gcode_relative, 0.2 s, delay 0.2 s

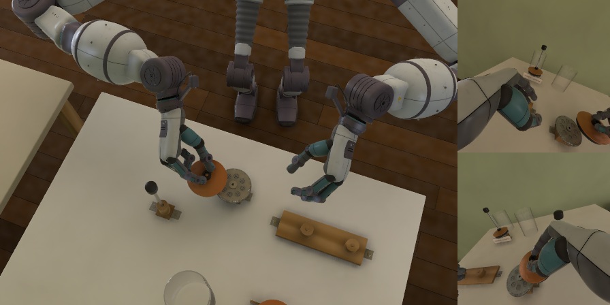R 731 -128 941, 33 67 -67, 90 -44 0, 4, tips 22 43 153, 24 79 155, 9 55 79. L 735 95 952, 22 -72 -66, -96 -29 -1, 36, tips 21 -29 153, 30 -86 154, 6 -86 154. Base. Camera 1139 17 2011, -40 -8 -92, -11 99 -4

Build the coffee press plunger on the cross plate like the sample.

T1 G91 G1 X-1.2 Y21.1 Z-5.5 A-0.1 B0.3 C0.0 S0.0
